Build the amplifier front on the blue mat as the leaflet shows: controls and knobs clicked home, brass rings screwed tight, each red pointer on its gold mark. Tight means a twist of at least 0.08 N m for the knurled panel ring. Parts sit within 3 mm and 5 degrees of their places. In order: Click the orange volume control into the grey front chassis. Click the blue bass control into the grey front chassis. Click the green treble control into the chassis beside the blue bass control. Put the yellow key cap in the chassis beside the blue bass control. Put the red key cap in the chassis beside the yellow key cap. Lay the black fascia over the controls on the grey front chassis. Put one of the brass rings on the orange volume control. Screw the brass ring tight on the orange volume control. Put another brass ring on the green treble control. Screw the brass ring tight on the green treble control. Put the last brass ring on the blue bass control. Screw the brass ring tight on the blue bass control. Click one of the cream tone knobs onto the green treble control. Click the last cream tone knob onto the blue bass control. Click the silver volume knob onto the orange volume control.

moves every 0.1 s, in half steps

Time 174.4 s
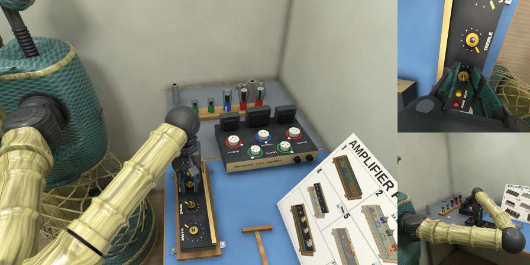C540 R485655375500600500400500498027e416618278

R500500503500398500500
R500498503500400500500
R499498501500398500500
R500500500500398500500
R500500500500398500500e501508499
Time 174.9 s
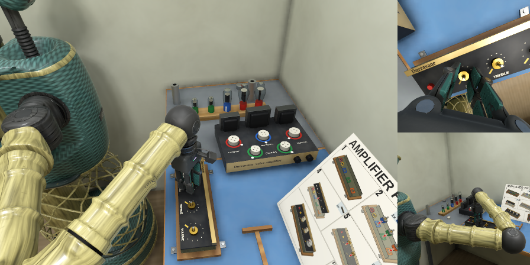C540 R485655375500600500454500411027e416617278

R499498501500400500500
R499500501501400501500
R501498501501398501500
R501498501500418500500e501504499
R500500500500456500500
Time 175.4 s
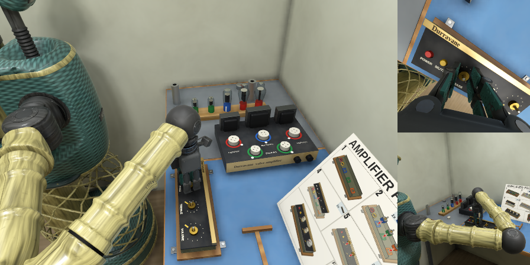C540 R485655375499600500543500410027e416618278

R499500501500486500473
hold
hold
hold
R500500500
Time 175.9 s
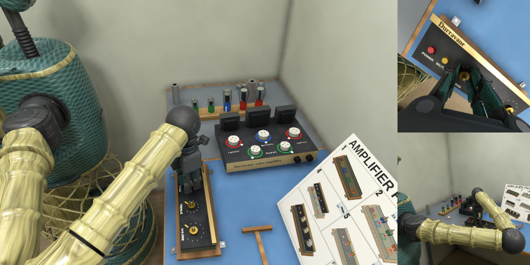C540 R485655375499600500548500412027e416618278

hold
hold
hold
R499500501500520500500
R499500501500560500500
